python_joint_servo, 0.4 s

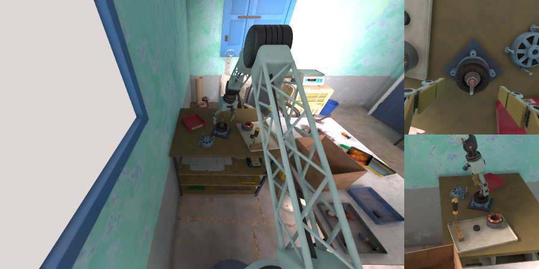R joints -1 57 77 8 31 -20, 1058 48 132, 26 7 -96, -27 96 0, 133. Torso joints 199. Base. Camera 64 211 837, 75 1 -66, 1 -100 0
arm.servo_j([-0.024, 0.988, 1.341, 0.131, 0.547, -0.348])
arm.gripper.move(0.133)
torso.move(0.199)
base.move(0.000, 0.000, 0.000)

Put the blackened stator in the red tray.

arm.servo_j([-0.026, 0.989, 1.349, 0.125, 0.529, -0.338])
